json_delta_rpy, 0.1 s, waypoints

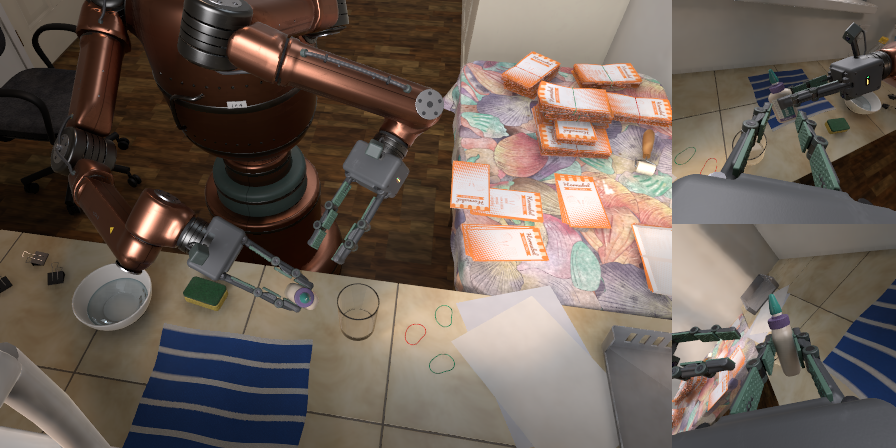R 673 296 180, 17 90 -41, 83 -35 -43, 30. L 596 345 229, 74 -41 -53, -51 -85 -7, 44. Camera 1136 456 925, -64 -12 -76, -17 99 -1

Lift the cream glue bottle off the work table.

{"right": {"position": {"x": -21.2, "y": -24.0, "z": -5.0}, "rotation": {"roll": -2.1, "pitch": -16.2, "yaw": 11.3}, "grip": 0.21}, "left": {"position": {"x": -6.4, "y": -21.5, "z": 10.0}, "rotation": {"roll": 15.4, "pitch": 3.8, "yaw": -12.0}}}
